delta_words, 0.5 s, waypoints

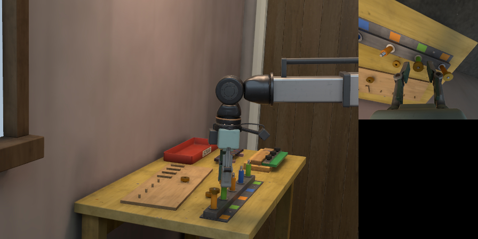R 132 370 1324, 0 100 0, 5 0 -100, 41. Camera 1220, 1 17 99, 100 -4 0

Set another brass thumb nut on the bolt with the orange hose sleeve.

R right 0 ccw 75
